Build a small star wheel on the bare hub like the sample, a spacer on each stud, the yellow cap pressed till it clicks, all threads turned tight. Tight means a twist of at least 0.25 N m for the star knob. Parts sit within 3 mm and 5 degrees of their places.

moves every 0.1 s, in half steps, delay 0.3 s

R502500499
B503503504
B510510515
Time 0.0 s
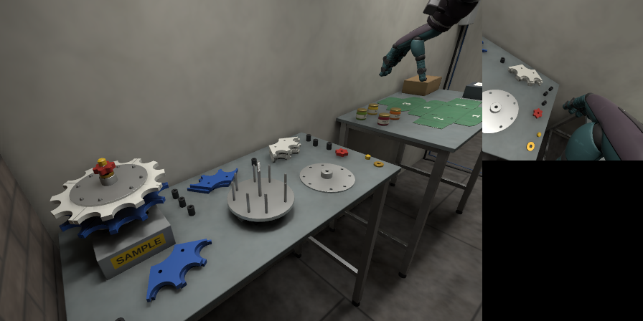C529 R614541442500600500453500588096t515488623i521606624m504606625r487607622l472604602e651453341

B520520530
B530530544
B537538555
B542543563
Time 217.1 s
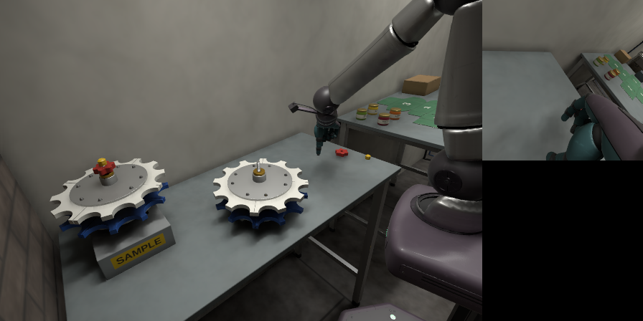C529 R566604460497600500541501591035t515512625i515581625m506544575r490540566l478539560e598490383

R597530581498524496500e504530571
R579524564499518498500
R552514540
R528506519502506499500
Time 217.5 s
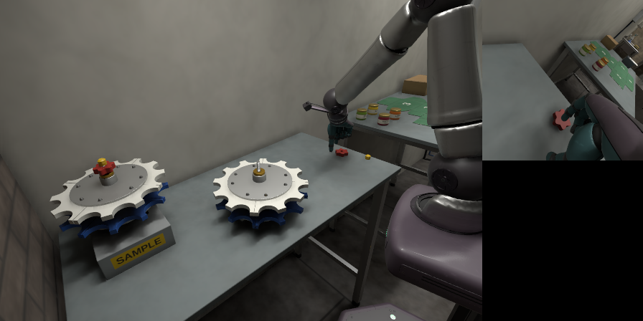C529 R584610475499600500556501583036t515512625i515581625m506544575r490540566l478539560e596494394

hold
hold
hold
hold
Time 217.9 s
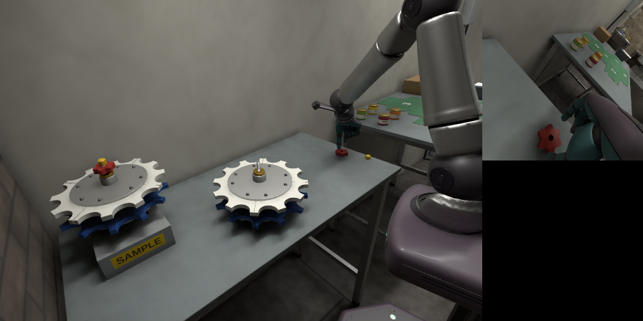C529 R594613484499600500563501578036t515512625i515581625m506544575r490540566l478539560e598498402

hold
R499500498
R498500496
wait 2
R501498497
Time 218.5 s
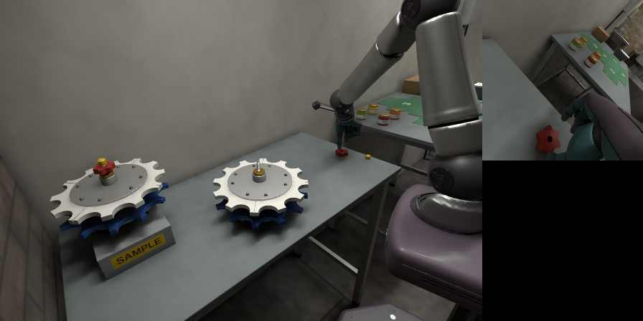C529 R594613484500600500563500577036t515512625i515581625m506544575r490540566l478539560e597498402

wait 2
R501518497
R501536497
R501552497
R502552499
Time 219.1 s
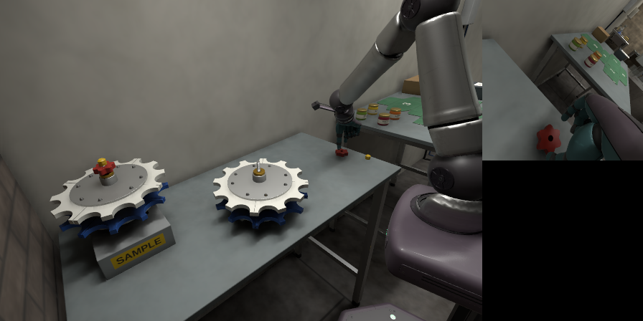C529 R594613484500600500563500577036t515512625i515581625m506544575r490540566l478539560e597498402

R502540499
R502526499t500506500i500494500
Rt500512500i500488500
Ri500488500
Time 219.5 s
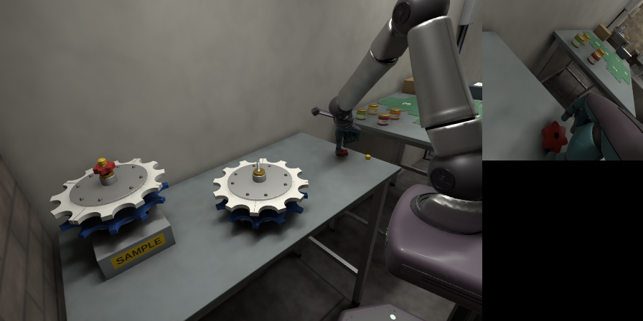C529 R594620484500600500563500577036t515512625i515581625m506544575r490540566l478539560e594500406

Rt500511500i500489500
Rt500501499i500498499
Rt500506498i501493498m500500498r500500499l501500499
Rt501511497i502488497m500500497r500500497l501500497
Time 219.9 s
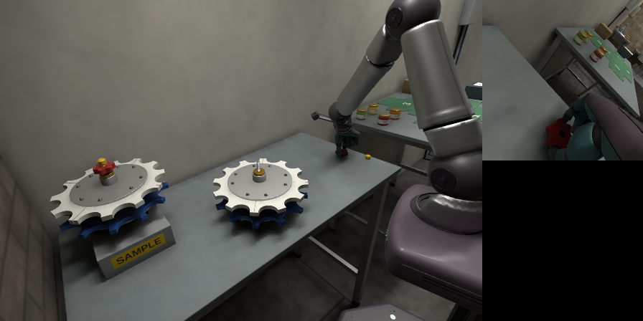C529 R594623484500600500563500577022t515521625i515572626m506544575r490540566l478539560e593502408

Rt501515497i502486497m500500497
Rm500500497r500500497l501500497
Rt501515497i501486497m500500497r500500497l501500497
Rm500500497r500500497
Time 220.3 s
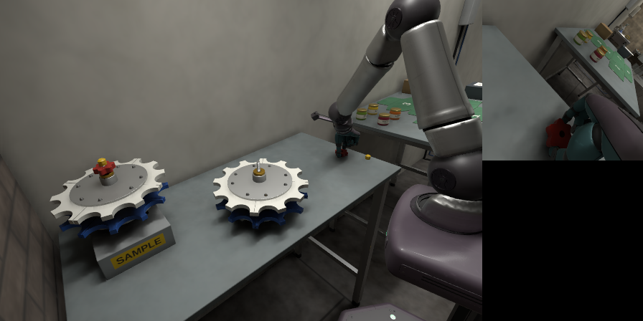C529 R594623484500600500563500577021t515521624i515571625m506544573r490540565l479539559e593502408

Rm500500497r500500497l500500498
Rm500500497r500500497l500500498
R501484497500498500500
R501460497m500500497r500501497l500501498
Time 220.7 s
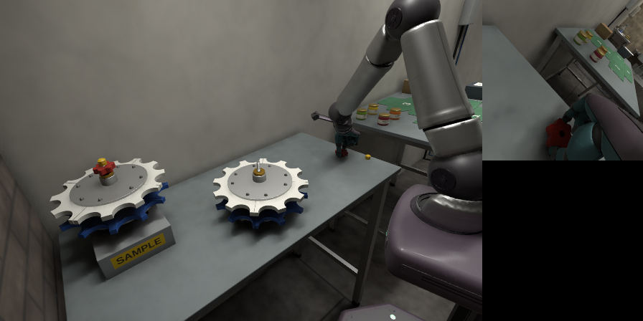C529 R594623484500600500563500577020t515522624i515570625m506544569r490540561l479539555e593502408

R492428490500492500500
R480396481500482500500
R463380466500472500500m500501498r500501499l500501499
R444380448500462500500
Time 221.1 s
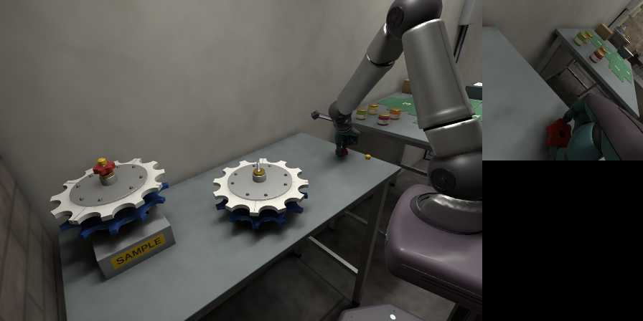C529 R594621484500600500563500578020t515522624i515570625m506544566r490540558l479539553e593501406

R428392435500454500500
R418408426500450500500r499501499l500501499
R411422421500450500500
R407434418498450501500
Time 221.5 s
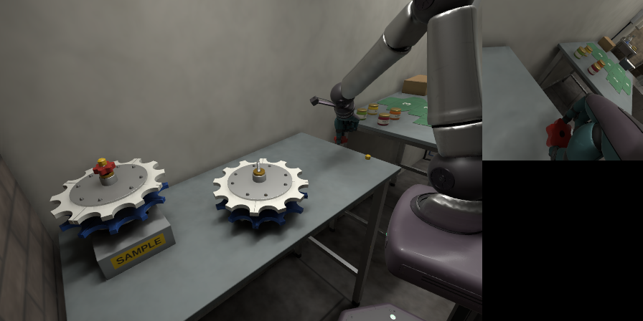C529 R589604480500600500553500585021t515522624i515570625m506545563r490541557l478541552e599493393

R404444416498448501500
R403452414498448501500
R403458414500448500500
R402462412500448500500
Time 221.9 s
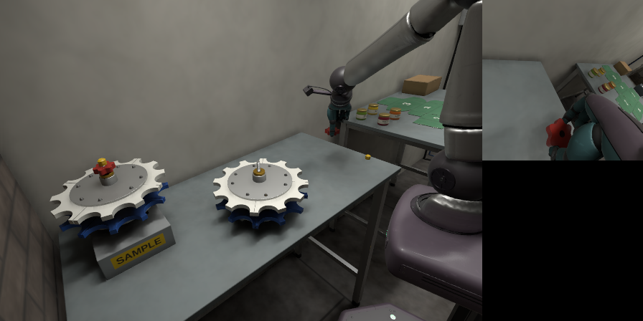C529 R575591468500600500528500596021t515522624i515570625m506545563r490542556l478542551e604489376

R402466412500448500500
R399470412498448501500
R399472412498450501500
R399474412498450501500
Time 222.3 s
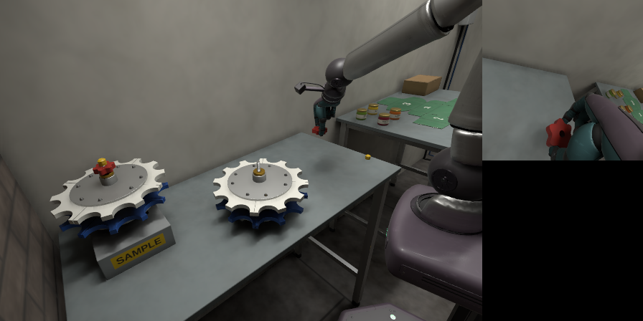C529 R559584454500600500499500600021t515522624i515570625m506545563r490542556l478542551e608487365

R398476410498448501500
R398478410498448501500
R395480409501448502500
R393482408501448502500
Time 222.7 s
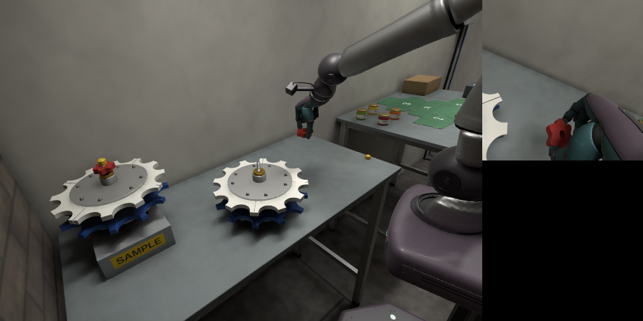C529 R543579440500600500471500596021t515522624i515570625m506545563r490542556l478542551e611487359

R392488407498450501500
R391496405498450501500
R399506412498456501500
R416516425499464503500
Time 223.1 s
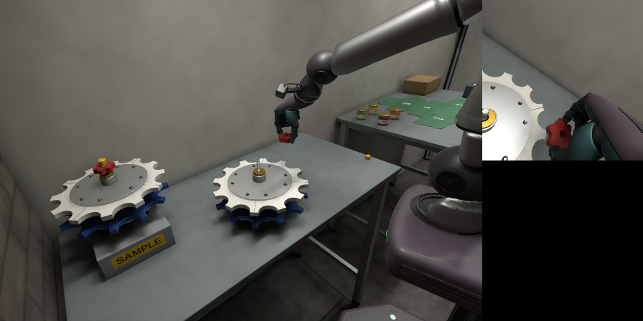C529 R526576425500600500445500584021t515522624i515570625m506545563r490542556l478542551e611487359

R441518446498476501500
R468512470
hold
hold
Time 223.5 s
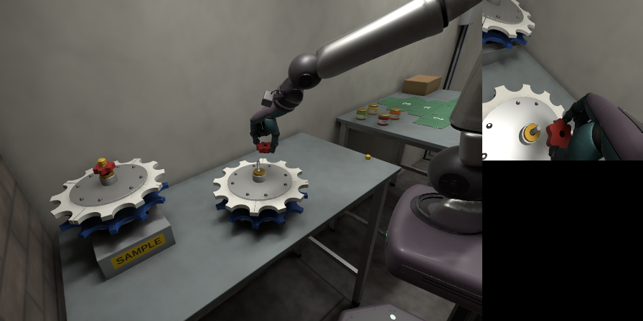C529 R510576411500600500426500567021t515522624i515570625m506545563r490542556l478542551e607487365

R502500499501500502500t500514497r500501500
hold
hold
hold
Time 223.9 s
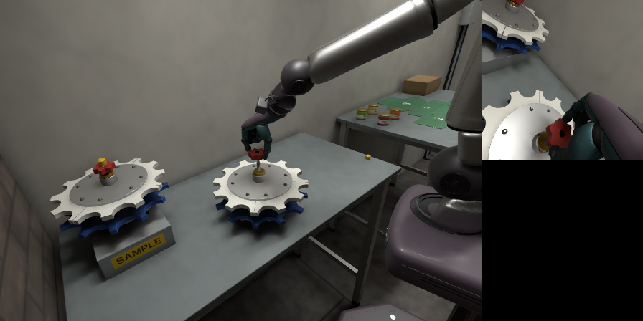C529 R505578407500600499422501563021t515522624i515570625m506545563r490542556l478542551e604488367

hold
R504504503
R504508503
R504512503
R503514501
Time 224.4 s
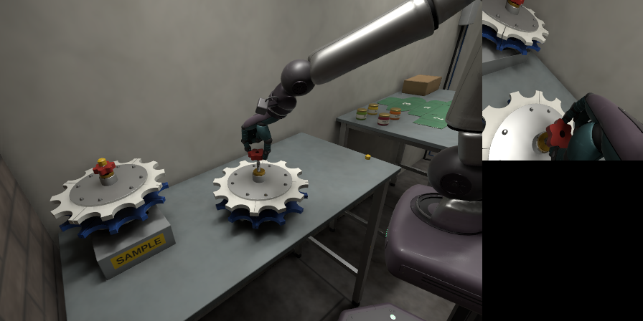C529 R505578407500600500422500563021t515522624i515570625m506545563r490543556l478542551e604488367

R503514501
R502514499
R502512499
R502514499e496502514
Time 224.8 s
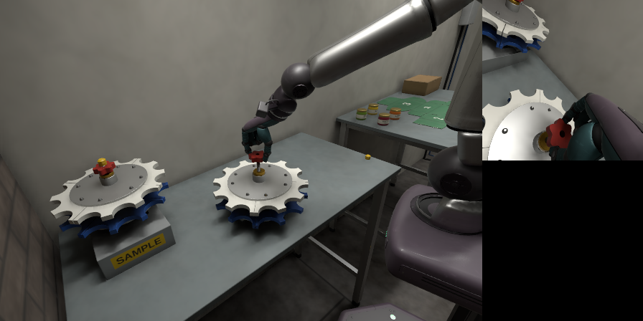C529 R505580407500600500422500563021t515522624i515570625m506545563r490543556l478542551e604488368

R503514501
R503514501
R503514501
R503514501
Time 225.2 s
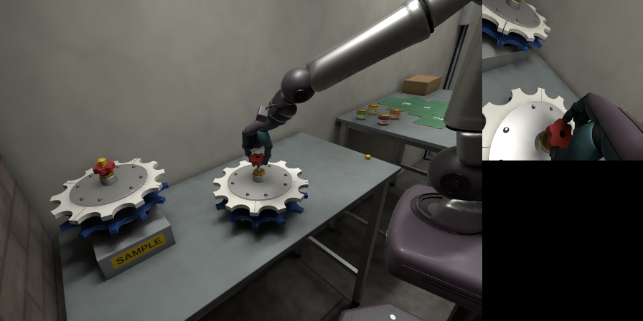C529 R505582407500600500422500563021t514522624i515570625m506545563r490543556l478542551e603488369

R503514501
R503514501
R502514499
R502514499
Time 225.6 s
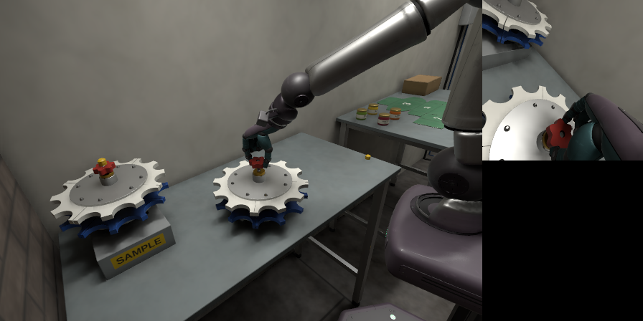C529 R505585407500600500422500563021t514522624i515570625m506545563r490543556l478542551e602488371

R502512499
R503498501
hold
hold
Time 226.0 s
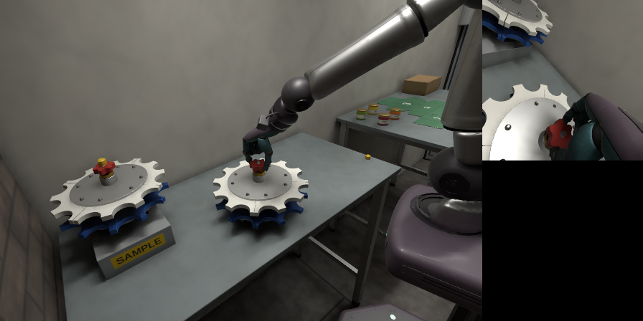C529 R505587407500600500422500563021t514521624i514570625m506545563r490543556l478542551e601488372

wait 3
R502500499
hold
R502502499500504500500
R502502499499528498500
R502502499499558498500
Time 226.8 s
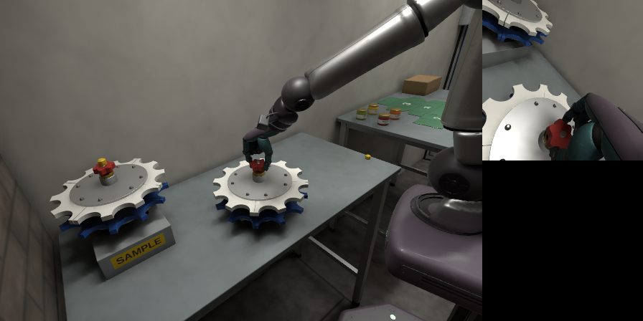C529 R505587407500600500422500563021t514521624i515570625m506545563r490543556l478542551e601488372

R503502501500582500500t503515497
R503502501500606500500
R503502501503626501500
R502500499502642499500
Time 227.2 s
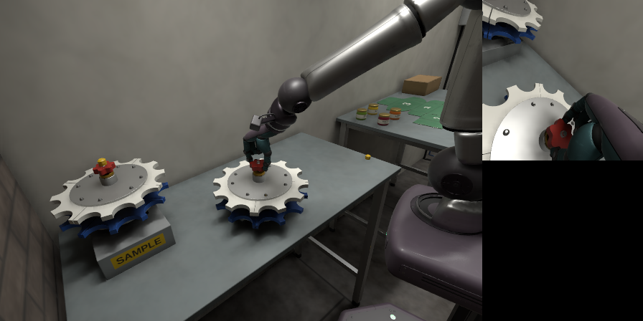C529 R505587407501600499434501575021t513522624i515570625m506545563r490543556l478542551e600488372

R502500499502650499500
R502502499502654499500
R501502497502650499500t503512498i502488497e381556533
R501500497501616497500t502505499i501495499
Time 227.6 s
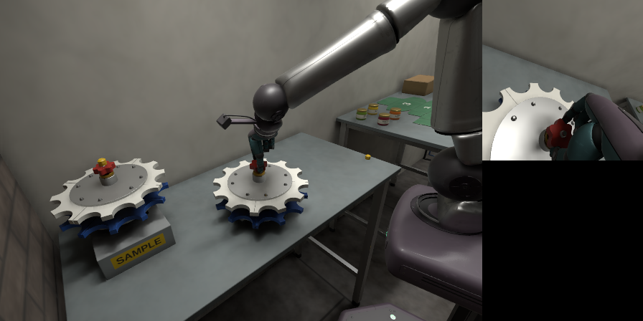C529 R505587407500600499496501600021t514522624i515570625m506545563r490543556l478542551e589491375

R501498497499570498500t500499500i500501500
Rt501497500i500502500
Rt501494500i500503500
R504498498500504500500t501489500i500510500m500499504r500500503l500499503
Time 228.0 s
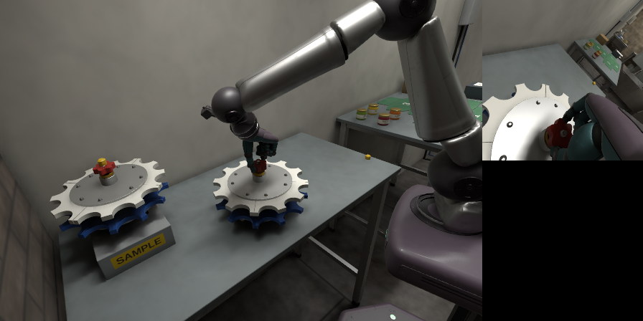C529 R505587407500600500565500576021t513522624i515572625m506545563r490543556l478542551e571498379

Rt501492500i500511500m500500506r500499504
Ri500508500m500500506r500497505l501498506
Ri500501500m500500506r500498505l500499504
Rm500499505r500500504l500500503
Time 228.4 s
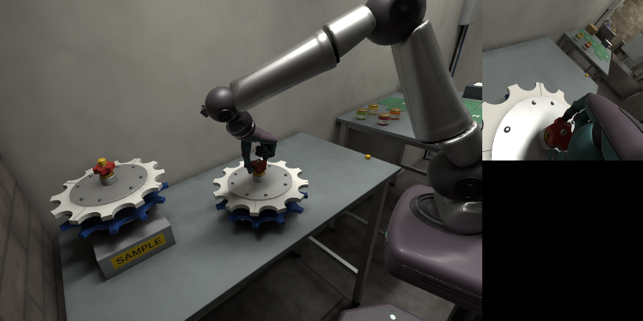C529 R505587407500600500571500571033t514514624i515579625m506544565r490543558l478541552e568500380

Rm500499504r500501503l500500502
Rr500500502
R503500501r500500502l501500501
Rl501500501
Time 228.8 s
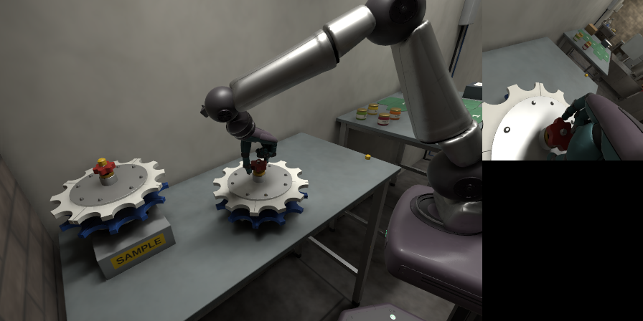C529 R505587407500600500571500571037t515511624i515583625m506544573r490541563l478540557e568500380

Rr500500501
R504500503
Rl500499501
hold
R505498502
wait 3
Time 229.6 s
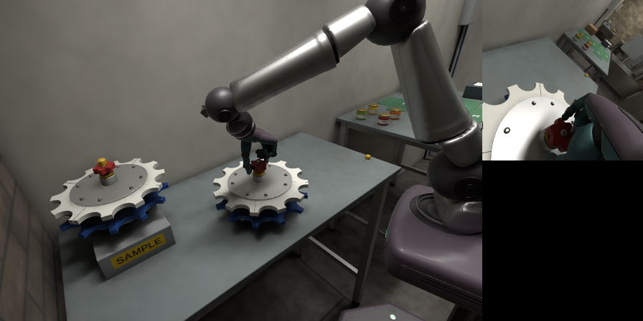C529 R505587407500600500571500571037t515511624i515583625m506544574r490541566l479539560e568500380

R501498518500492500500
R499498535500486500500
R499498556500480500500
R502498565500478500500
R518498566501476502500
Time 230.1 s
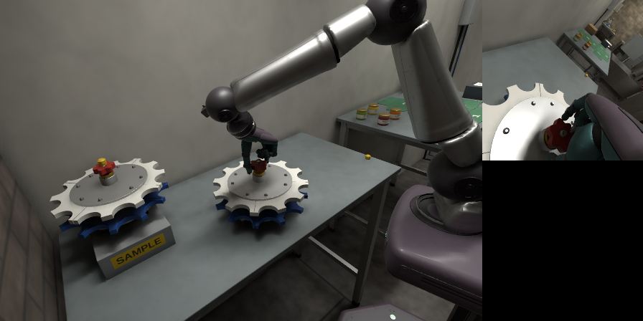C529 R505587408500600500570500571037t515511624i515583625m506544574r490541566l478539560e568500380

R535500556501476502500t501504501
R551498536501476502500t501505501
R560500513500476500500t500506500
R558500484500476500500t497505500
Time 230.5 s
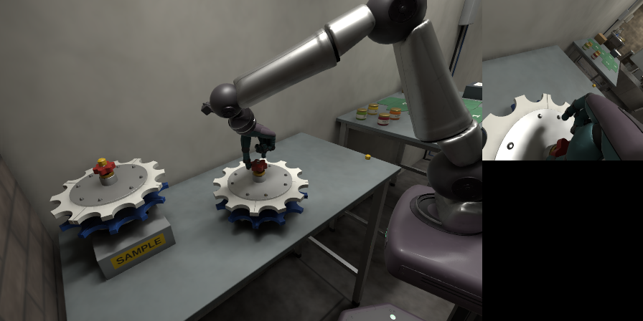C529 R505587417500600500562500579040t514508624i515583625m506544574r490541566l478539560e570499382

R548500462500476500500t495503500
R524500444500476500500t494500500
R498500437500476500500
R468502442500476500500t496495499
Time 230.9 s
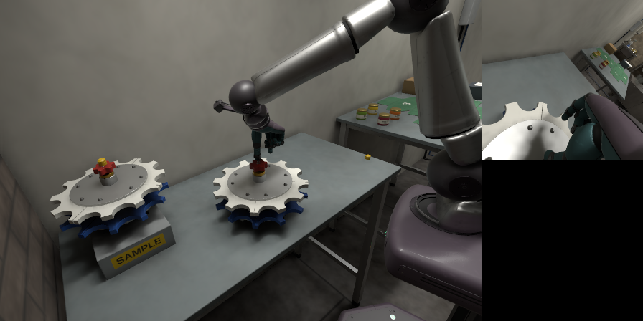C529 R513587421500600500551500586034t519514625i515583625m506544574r490541566l478539560e579495380

R448502455500476500500t499493500
R434500479500476500500t501492500
R428500503500476500500t504493500e462516523
R439500531500476500500t506496500
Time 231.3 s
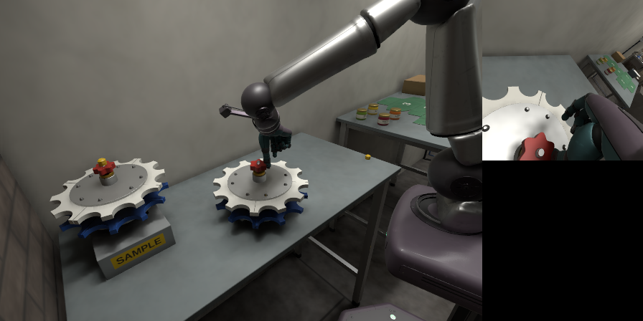C529 R514587413500600500540500592030t512518624i515583625m506544574r490541566l478539560e583493377

R455500552500476500500t507499500
R485500563500476500500t507502500
R508498564501476502500t505504501
R533498552501478502500t502506501
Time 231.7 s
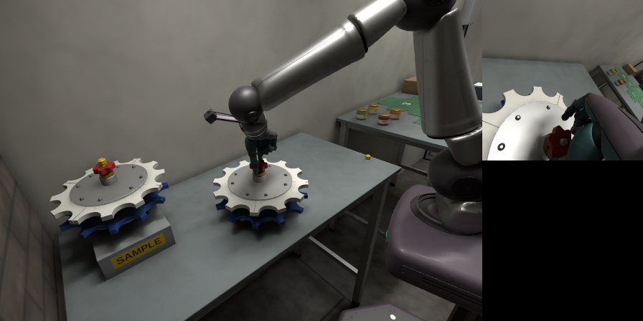C529 R504587411500600500527500596041t511507624i515583625m506544574r490541566l478539560e578495379

R551498534501478502500t500507501
R560500506500476500500t498507500
R560500481500476500500t496505500
R544502455500476500500t494501500
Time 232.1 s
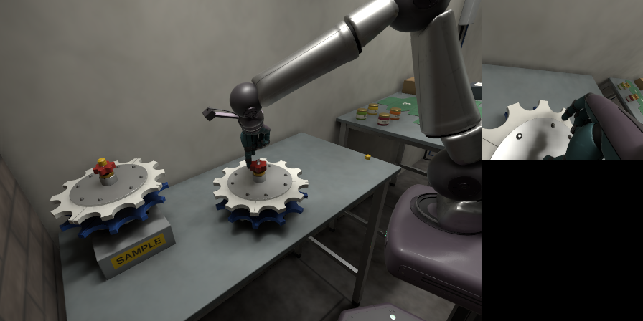C529 R502587421500600500514500599042t519506624i515583625m506544574r490541566l478539560e579495381

R525502438500476500500t493497500
R495502432500476500500t495494500
R472502436500476500500t498492500
R447500454500476500500t500491500
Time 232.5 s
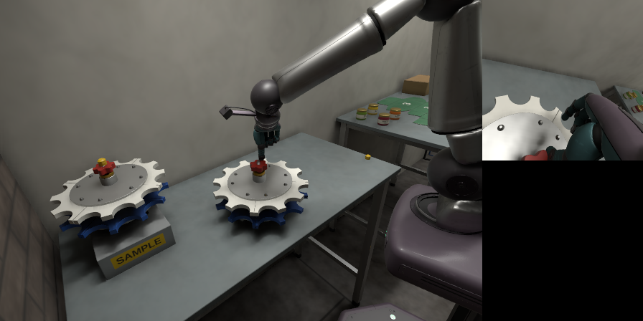C529 R510587421500600500502500600029t518519624i515583625m506544574r490541566l478539560e588491377

R433500473498476501500t504493500
R430500502498476501500t505496500
R439500526498476501500t507500500
R461500549500476500500t506503500
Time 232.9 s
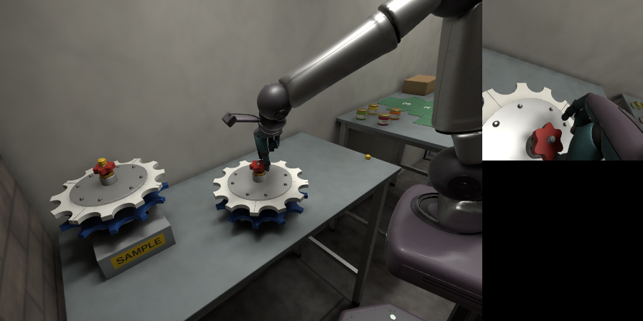C529 R508588412500600500489500599036t509512624i515583625m506544574r490541566l478539560e589491375

R483500560500476500500t505505500
R509498559501478502500t502506500
R534498550501478502500t500507500
R552498528501476502500t498507500
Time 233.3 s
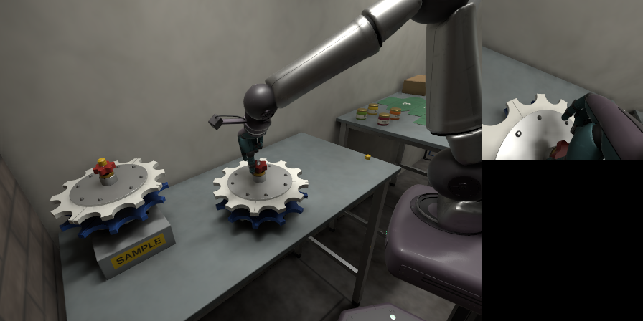C529 R497588413500600500475501597043t515505624i515583625m506544574r490541566l478539560e584493379

R563500507500476500500
R560502476500476500500t494500501
R548502451500476500500t493496501
R523502435500476500500t494493501
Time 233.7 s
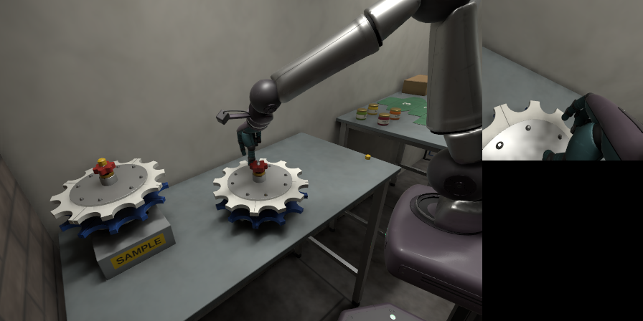C529 R499588422500600500463500593035t522513624i515583625m506544574r490541566l478539560e588492380

R499502428500476500500t497492500
R469502435500476500500t500492500
R449502448500476500500t503494500e481506520
R435500474500476500500t505496500
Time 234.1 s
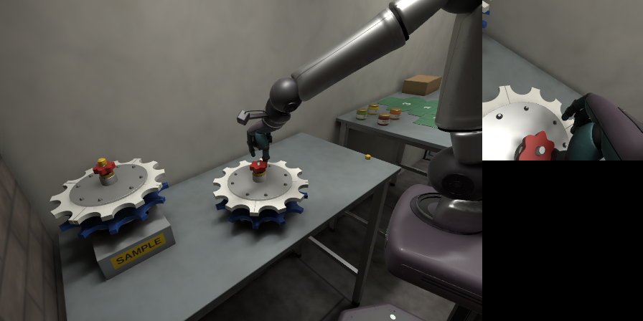C529 R507588417500600500452500588031t513517624i515583625m506544574r490541566l478539560e596489375

R433500498498476501500t506500500
R444498526500476500500t506503500
R461500546500478500500t504506501
R488498557500478500500t502508501
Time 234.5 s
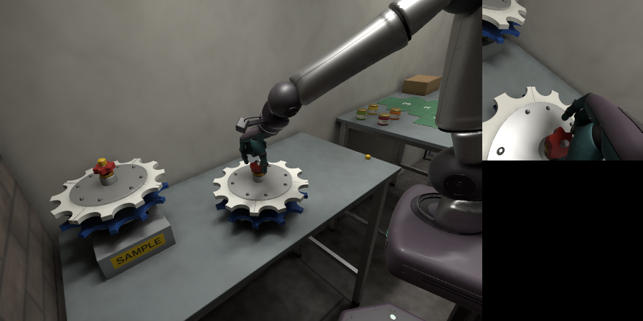C529 R501588408500600500440500580042t511506624i515583625m506544574r490541566l478539560e594490376

R513500557499478503500t500508500
R538500545501476502500t498507500
R557500528501476502500t496504500
R564502499500476500500t495500500
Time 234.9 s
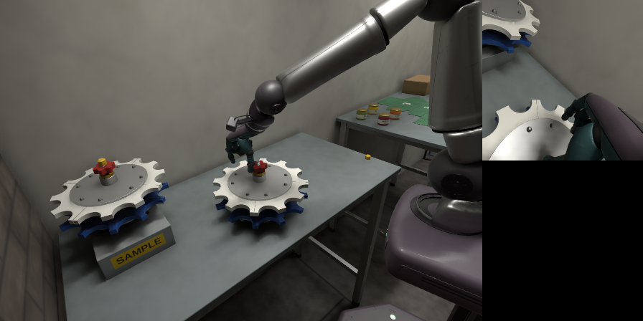C529 R493588413501600500431500572041t519507625i515583625m506544574r490541566l478539560e590492382

R562502475500476500500t494495500
R547502449500476500500t495493500
R527502433500476500500t497491500
R499500428500476500500t500491500
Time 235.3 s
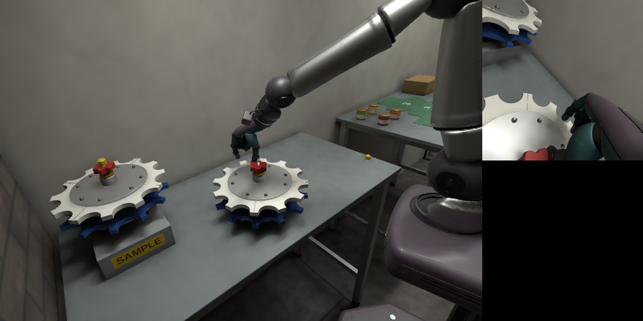C529 R499588419500600500422500563029t518519624i515583625m506544574r490541566l478539560e596491383

R481500435500476500500t503493500
R493500463500476500500t505496500
R518498492500478500500t506500500
R528498510500484500500t505502500
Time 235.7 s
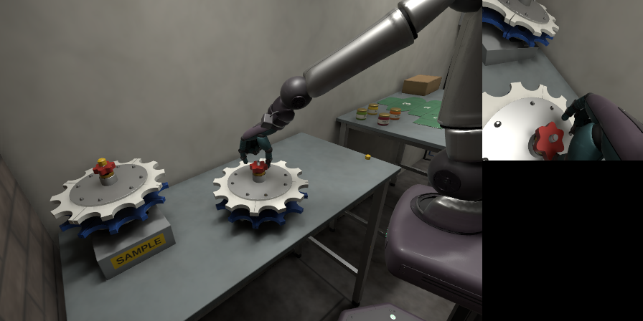C529 R504588411500600500414500552037t510511624i515583625m506544574r490541566l478539560e601489378

Rt502503501
R512500505t500503501
hold
Rt499502500
